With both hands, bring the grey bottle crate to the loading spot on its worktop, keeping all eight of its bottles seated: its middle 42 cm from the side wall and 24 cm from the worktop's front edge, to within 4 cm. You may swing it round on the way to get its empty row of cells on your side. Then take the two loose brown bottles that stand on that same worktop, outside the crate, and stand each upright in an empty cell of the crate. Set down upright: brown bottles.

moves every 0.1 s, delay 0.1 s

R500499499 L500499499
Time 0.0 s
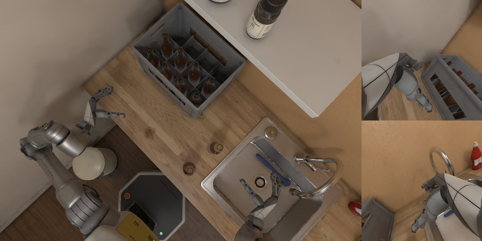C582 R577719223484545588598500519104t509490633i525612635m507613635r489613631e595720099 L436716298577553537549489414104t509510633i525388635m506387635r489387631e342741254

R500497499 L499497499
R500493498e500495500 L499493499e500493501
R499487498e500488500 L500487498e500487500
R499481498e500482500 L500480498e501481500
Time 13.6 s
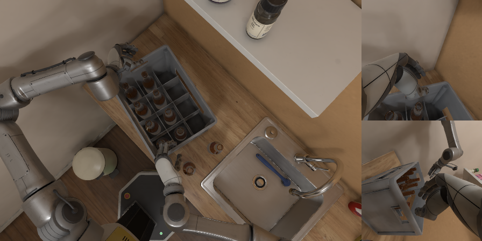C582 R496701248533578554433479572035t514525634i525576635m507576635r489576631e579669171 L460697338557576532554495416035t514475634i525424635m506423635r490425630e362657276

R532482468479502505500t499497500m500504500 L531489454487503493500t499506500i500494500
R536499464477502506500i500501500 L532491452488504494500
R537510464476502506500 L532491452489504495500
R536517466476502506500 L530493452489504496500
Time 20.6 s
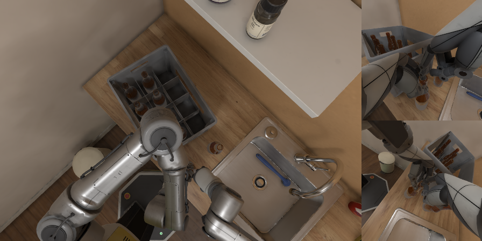C582 R525723219518596480437527573000t527586601i532618631m505543571r489541563e591653147 L511733228556582508514500401022t515470634i525434635m507431636r489439631e488641261

R501490500 L499488500t501487497e498476493
R501481499 L499478499t501485496e494467492
R500471499 L498469498t501483495i498509497e487464497
R499460499 L497459499t501482495i498510497m499508497e477460502
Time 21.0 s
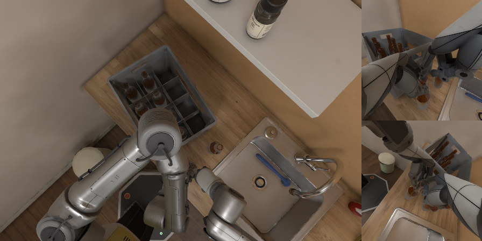C582 R526718219518596480437527573000t527586601i532619631m505543571r489541563e591651146 L512727228557582508514500401022t515470634i525434635m507431636r489439631e487633258

R498451499499501499500i499500501 L497451500500501500500t501482495e467454506
R497446499499502499500 L498446500t501482495i499511497e460452505
R497444500500502500500i498499501 L498444500500502499500t501482495e455453505
R498443499500503500500 L499443500500503499500t501482495e449457506
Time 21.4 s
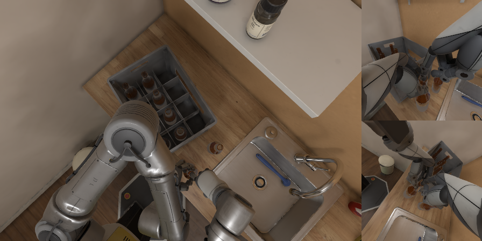C582 R526698218518596480438527574000t527586601i532620631m505543571r489541563e589638144 L511707228556582507513500401021t515470634i525434636m506431636r489439631e476615259

R499442498499504500500i498499500 L499442499500504500500t501482495e445462506
R498443498499504500500 L499443499500504500500t501482495i498509497e443469506
R498442498499504500500i499500500 L499443500500504499500t501482495e445478508
R498443499499504500500i499499500 L499443501500503499500t501482495e448487510
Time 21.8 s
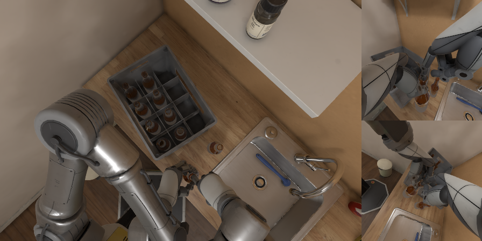C582 R525674218516596479441527576000t527586601i531619631m505543571r489541563e585625140 L511683228557582505508500400021t515470634i525435636m506431636r489439631e454598260

R499443501500504500500 L499444503500503500500t501482495e451491509
R501449512500504499500 L501450514500504500500t501482495e450499513
R503457525499505499500 L504458528500505499500t501482495e450508519
R504474540499506500500i498498501 L506475543500505499500t500482495e455518524
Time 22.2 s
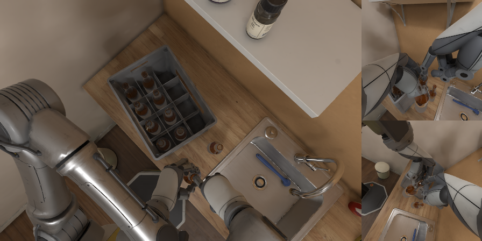C582 R526652220515596478445527579000t527586601i531620631m505543571r489541563e580615140 L512661232557582502503500400021t515470634i525434636m506431636r489439631e433594264

R506490550500505500500 L508491553500505499500t500482495e461525525
R508501554500505499500 L509501556500505499500t500482495e467528522
R509504553500505499500 L509504556500504499500t500482495
R508503550501504499500 L509504553500504499500t500482495
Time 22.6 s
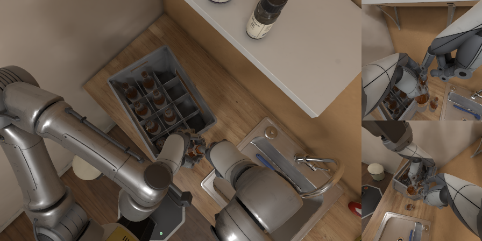C582 R528648241513596475451528583000t527586601i531619631m505543571r489541563e573613154 L516657253557582497495500400020t515469634i525434636m506431636r489439631e416602273

R508503547502504499500 L509504551501504499500t500482495
R507503542502504499500 L508503545501503499500t500482495
R507503537501504499500 L507503540501502499500t500482495
R506502529501503499500e480505525 L506502531501502499500t500482495
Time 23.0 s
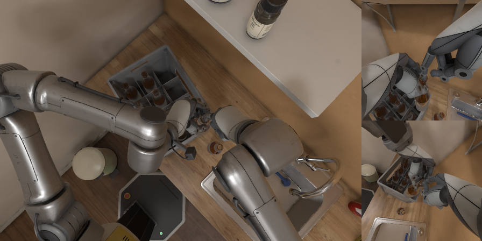C582 R531650261512596475456528585000t527586601i531619631m505543571r489541563e564616171 L519659274557582494490500401020t515469634i525434636m506431636r489439631e407612279

R504502520e484503518 L504502522t500482495
R503500509502501499500 L502501510500501500500t499482495
R502500501i500497501 L501500501t499482495
Lt499482495
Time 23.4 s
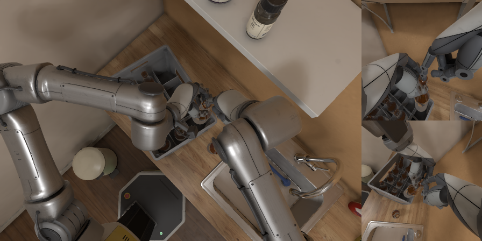C582 R532651270512596475458528586000t527586601i531620631m505543571r489541563e558617178 L521660283557582492487500401020t515470634i525435636m506431636r489439631e404615280

L500500497t499482495m501508497
Lt499482495
R498504502i498497501 L498504502t499482495
R495510506 L495510506t499482495
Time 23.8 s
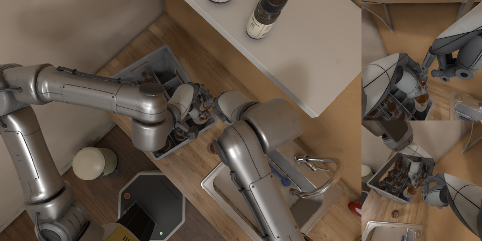C582 R533651270512596476458527586000t527586601i532619631m505543571r489541563e558617178 L521660283557582493487500401020t515470634i525435636m507431636r489439631e404616280

R491519511 L491519512t499482495e492508503
R488527517 L487526518t499482495e488512503
R486533522 L485533522501500499500t499482495e485516505
R483537524 L483537525t499482495
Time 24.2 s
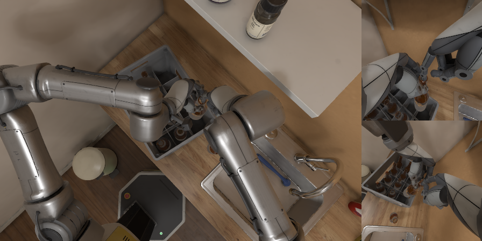C582 R529660276512596475458527586000t527586601i531618631m505543571r489541563e555621183 L517669289557582493487500401020t515470634i525435636m507431636r489439631e400619281

R483540525 L482540526t499482495
R483541525i498499500 L482541526t499482495
R487544520e484526519 L485544520t499482495
R491547512502500499500e493525513 L490547513t499482495
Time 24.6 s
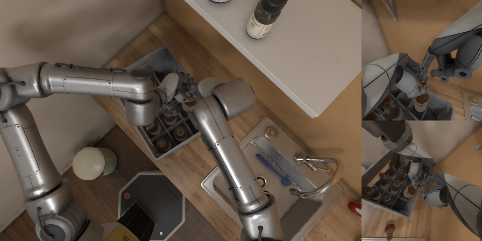C582 R521677288512596475458528586000t527586601i531618631m505543571r489541563e549631193 L510686301557582493487501401020t515470634i525435636m507431636r489439631e393627283

R496550504i499498501e502527508 L495550505t499482495
R500551499e506528505 L499551499t499482495
R501552497 L500552497t499482495
R500552497i499498501 L500552498t498482495e517522511
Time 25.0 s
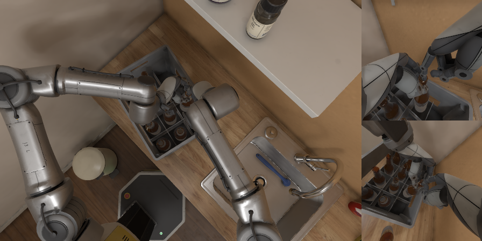C582 R520698290513596476458527586000t527586601i531618631m505543571r489541563e549640196 L508707303557582493487501401020t515470634i525435636m507431636r489439631e395634286

R499546498i499499501 L499547498t498482495e516522510
R499539498 L498540498t498482495e516520508
R499524497 L498530498t498482495e513516506
R500510496 L499521497t498482495
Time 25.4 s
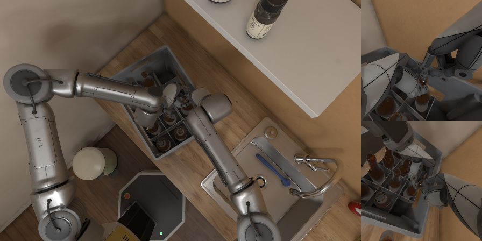C582 R520717291513596476458527586000t527586601i531619631m505543571r489541563e551651197 L508726304557582493487500401020t515470634i525435636m507431636r489439631e400642290

Ri500499500 L499511497t498482495
Lt498482495
Ri501501499 Lt498482495
L500500498t498482495
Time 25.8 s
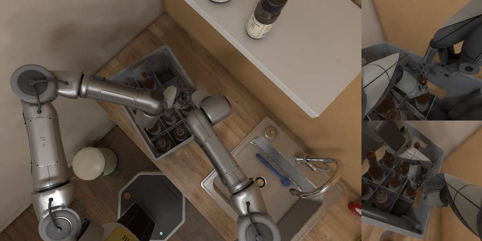C582 R520718290513596476458527587000t527586601i531618632m505543571r489541563e552652197 L508730303557582493487501401020t515470634i525435636m507431636r489439631e402645291

Lt498484495i499508497m499507497
R500492498 Lt499493498i500504499m500503499
R501483496 Lt500501500i500499500m501500500
R503469493 L500499498m500499500r500499500
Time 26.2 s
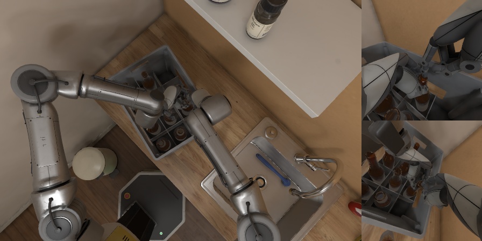C582 R520716290513596476458527587000t527586601i531618631m505543571r489541563e551652197 L508730303557582493487501401021t515470634i525435636m507431636r489439631e402645291

R504458490 L500498498i499499500m500499500
R505449487e502472492 L499491498t500501500i500499500m500499500r500498500
R507446484 L499483498t500502500i500498500m500498500r500497500
R516457476500497500500 L497470498t499505500i500494500m500495500r500493500
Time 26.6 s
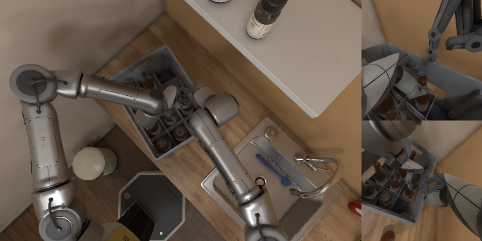C582 R522699287513596477458526587000t527586601i531618631m505543571r489541563e554643193 L508728304557582493487501401024t515472634i525433636m507429636r489438631e402645291

R528476466501493499500 L497459498t499507500i500489500m500492500r500490500
R537497460502490499500e538501465 L497451497t499509500i500487500m500490500r500484500
R540511458503489499500e540509462 L499446496500500500500t498509500i500488500m500490500r500488500
R540520458502489499500e537515463 L504450487500498500500i500492500r500488500
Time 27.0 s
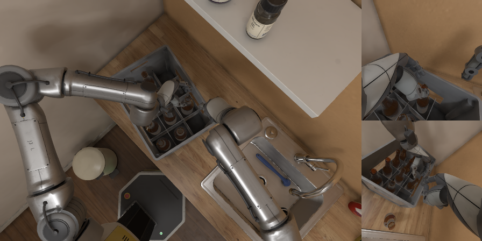C582 R534691274517597481449525583000t527586601i531618631m505543571r489541563e565636181 L507711303557582494488501401043t514480634i525421636m507420636r489424631e396638288

R539521459502489499500e534518462 L512459474500495499500t500503500r500492500
R539522459502489499500e531518461 L521474461500493499500e534484502
R539522459502489499500e528517460 L528488453500492499500e552487505
R538521461502490499500e523517462 L532498450500491499500e565491505
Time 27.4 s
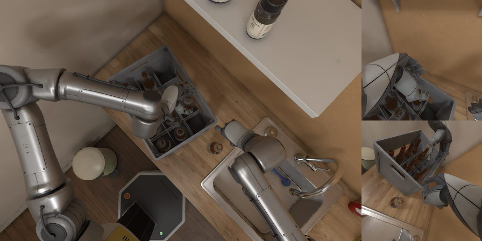C582 R550700258521597489437522575000t527586601i531618631m505543571r489541563e581642164 L512696292559581498495501400053t513484634i525415636m507415636r489414631e399630286

R535519464502490499500e519516464 L532502449500491499500e572494501
R528515470502492499500 L531506450500491499500
R519510478501494499500 L529512451500491499500
R510505487 L528519453500492499500
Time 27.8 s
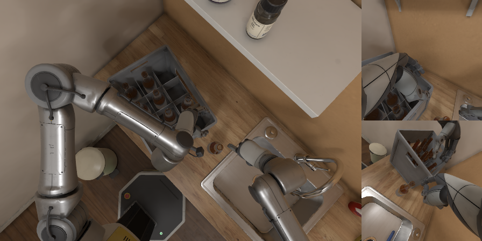C582 R564707245523597495428520567000t527586601i531618631m505543571r489541563e590648148 L526698273560580506509501400053t513484634i525415636m507415636r489414631e426626286

L526527457500493499500
R499500499 L522531463500493499500
L517533470500494499500e553525485
R499499499 L511529478499496499500e537522488
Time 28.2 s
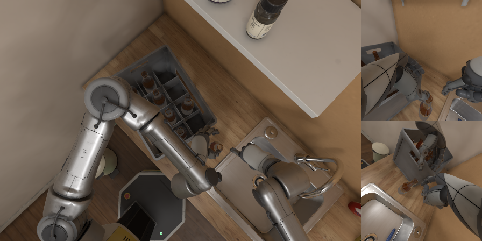C582 R566708243524597495427521565000t527586601i531618631m505543571r489541563e591649145 L536709256560579512519501402053t513484634i525415636m507415636r489414631e457633281

L507522485e524517491
L502512492500499500500
hold
hold
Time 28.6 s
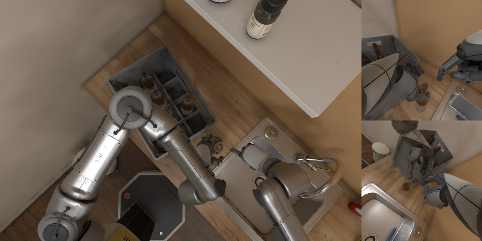C582 R566708242524597495427521566000t527586601i531618631m505543571r489541563e591649145 L540717251560579514523500403053t513484634i525415636m507415636r489414631e469640277

hold
hold
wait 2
R498499500
hold
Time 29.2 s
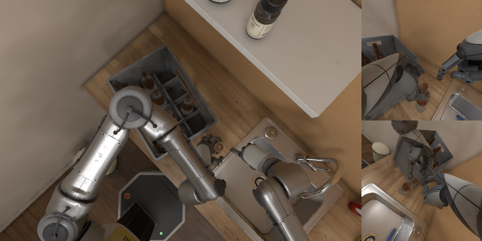C582 R566708243524597495427521566000t527586601i531618631m505543571r489541563e591649145 L539717251560579514522500403053t513484634i525415636m507415636r489414631e469640277

hold
L499499500
hold
R497500499 L499502500t501496500i500503500m499504500r500502500
R495504500 L501510500t501493500i500506500m499506500r500505500
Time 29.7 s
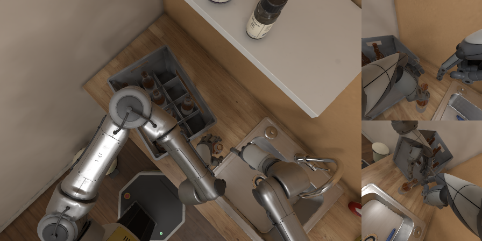C582 R566708243524597495427521565000t527586601i531618631m505543571r489541563e591649145 L539717252560579514522500403053t513484634i525415636m507415636r489414631e469640277

R492508501 L503519501
R491510502 L505526502t501495500i500506500m500506500r500505500
R490510502 L505528503t501496500i500506500m500506500r500505500
R489510501 L504525502t501496500i500507500m500506500r500505500
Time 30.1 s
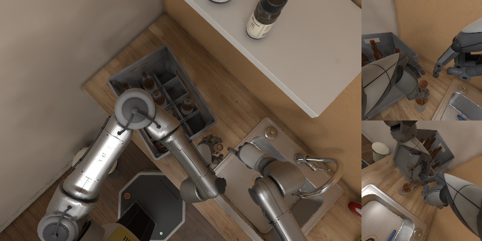C582 R563711243524597495427521566000t527586601i531618631m505543571r489541563e591651146 L541724252560579514522500403040t514478634i525421636m506421636r489419631e471645277

R489511501 L502518501t501496500i500507500m500506500r500505500
R490511501 L500509499t501496500i500507500m500506500r500505500
R491512500 Lt501495500i500507500m500506500r500505500
R493512500e499506505 L499499499t501495500i500507499m500507499r500505500
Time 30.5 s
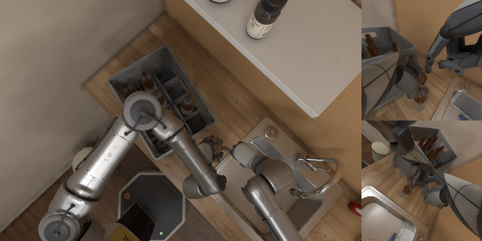C582 R560716244524597495427521565000t527586601i531618631m505543571r489541563e591653148 L543733253560579514522500403028t515473634i525429636m506429636r489425631e473651276

R495512500 Lt500499500i500507499m500502499r500505500
R498511500 Li500506500m500501499r500505500
R498510500 Lt501496499i499500500m500503499r500506500
R499507500 Lt501489498i499502499m500505499r500508500
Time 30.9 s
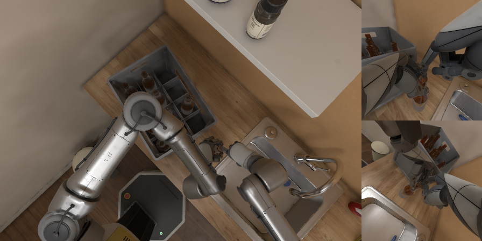C582 R558721244524597495427521565000t527586601i531618631m505543571r489541563e591655149 L543733253560579514522500403022t515472635i525437636m506431636r489432631e473651276

R499504499 Lt502483496i499505497m500507498
Lt502481494i499509496m500508497
Lt502482495
Lt501482495i498509497m500509497r500503499
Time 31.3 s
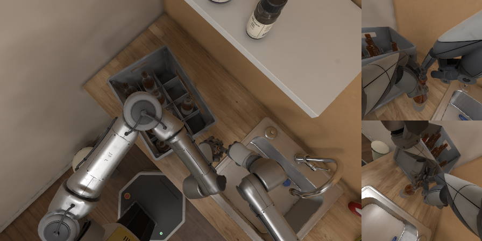C582 R558724245524597495427521565000t527586601i531619631m505543571r489541563e591657149 L543733253560579514522500403019t515469634i525436635m506431636r489439632e473651276

Lt501482495
R499498499 L499497500t501482495
R500493500 L499491500t501482495
R501485500 L498482499t501482495
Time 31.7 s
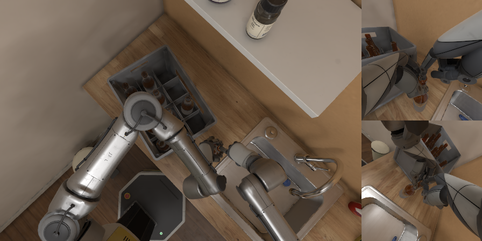C582 R558723244524597495427521565000t527586601i531619631m505543571r489541563e591657149 L543733253560579514522500403019t515470634i525437635m507431636r489440631e473651276

R501473500i499499501 L498471499t501482495
R499463499 L497461498t501482495
R499452499e496475500 L498450499t501482495
R499446498i498497501e495471499 L498445499500501499500t501482495
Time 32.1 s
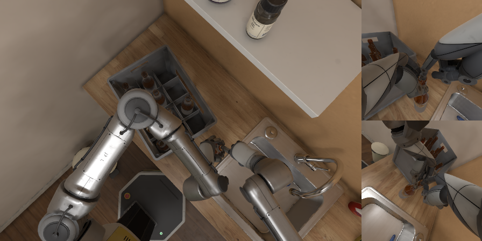C582 R559714245524597496427521565000t527586601i532620630m505543571r489541563e590652148 L543722253560579514522500403019t515469634i525436635m507431636r489440631e471643277

R499442499500501500500e494472500 L498441499t501482495
R499441499500502500500e492471503 L498441499500502500500t501482495
R499441499499503500500i498497502 L499441500t501482495
R499440498 L499440500500502500500t501482495
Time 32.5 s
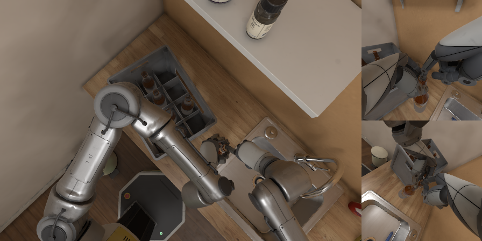C582 R558691244523597496428520566000t527586601i532620631m505543571r489541563e588640147 L543699253560579513521500402019t515470634i525436635m507432636r489440631e463629276

R499441498499502499500i497496502 L498441499t501482495
R498440499500503499500e487472506 L498440500500502499500t501482495
R496442502e484472510 L496441503500503499500t501482495
R491446509500503500500e481474517 L490446510500503499500t501482495
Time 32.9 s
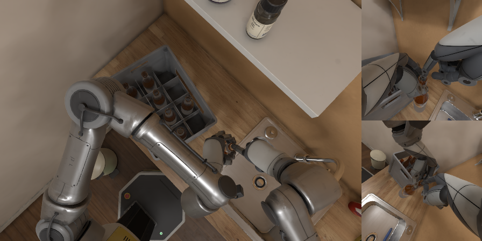C582 R558666244523597495430520568000t527586601i531620631m505543571r489541563e584628148 L543675253560579511519500402019t515470634i525436635m507432636r489440631e454616274

R480461523499504500500i498497501 L479461525500503500500t501482495i499509497
R471477536499505499500i498497500 L471477539500504500500t500482495
R465492544500505499500 L465493547500504499500t500482495
R465502544500504499500 L464502547500503499500t500482495e444514516
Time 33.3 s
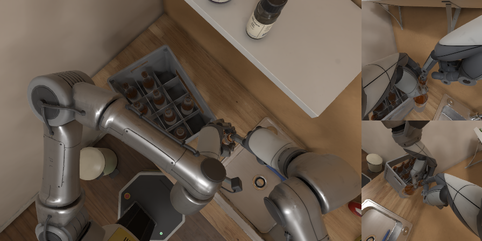C582 R551649252522597494433520571000t527586601i531619631m505543571r489541563e575619158 L537658261560579508514500401019t515470634i525436635m507432636r489440631e437612277

R470505538500503499500 L469505540501502500500t500482495e451514512
R476504528501503499500i498497501 L475504530501502500500t500482495m499509496e461513508
R484502518i498496502 L483503520t500482495e471511506
R491501510 L489501512500501500500t500482495
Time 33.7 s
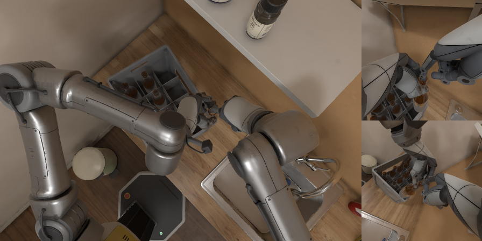C582 R538651269523597491436522574000t527586601i531619630m505543571r489541563e563619173 L524659279561579506509500400019t515470634i525437635m507432636r489440631e416617282

R496500503501501500500 L495501505t500482495
R500500500 Lt500482495
Lt500482495
Lt500482495
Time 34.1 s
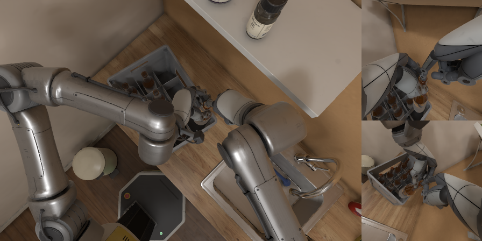C582 R535651272523597492437521574000t527586601i531619631m505543571r489541563e560619177 L521659283561579505508500400019t515470634i525437635m506432636r489440631e411619283

R500502497 L498502498t500482495
R500509497 L498509498t500482495
R501519498e505508500 L499519499t500482495
R502532499e509514500 L500532499t500482495r500501500
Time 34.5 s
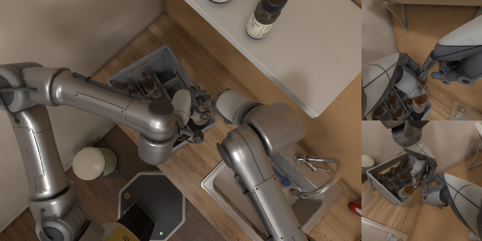C582 R535653273523597492437521574000t527586601i531619631m505543571r489541563e561620177 L521661283561579505508500400019t515470634i525437635m506432636r489440631e411619283

R502543499i498497501e512520500 L500542500t500482495
R502550499e514525500 L500550500501500500500t500482495
R502554498e513526501 L499554500t500482495
R501555498 L498555499t499482495r500502499
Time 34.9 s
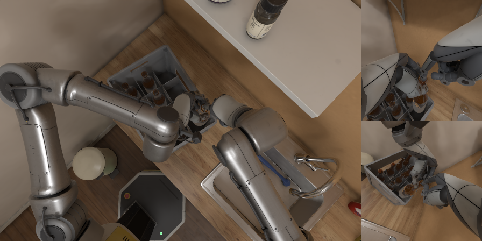C582 R535669273523597492437521575000t527586601i531618631m505543571r489541563e565626176 L521677284561579505508500400019t515470634i525437635m506432636r489440631e413625286

R500555497 L498555498t499482495
R500555497501500500500 L498555497t499482495
R501555497e508529502 L499556497t499482495e518528509
R501555497e506528503 L499556497t499482495r500501500e518529508
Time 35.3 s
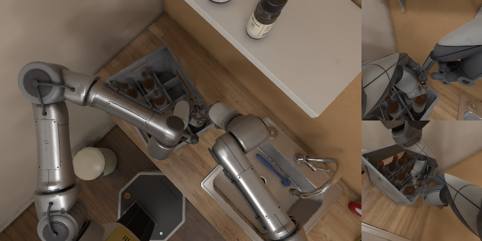C582 R535692274523597492437521575000t527586601i531619631m505543571r489541563e570637177 L521700284561579506508501400019t515470634i525437635m506432636r488440631e418635290

R501553497e505529504 L499553498t499482495m500508497e515530507
R500547497e503528504 L498548498t499482495e513530506
R500536497i499498501 L498539497t499482495e512525504
R500519497 L498528497t499482495r501502499
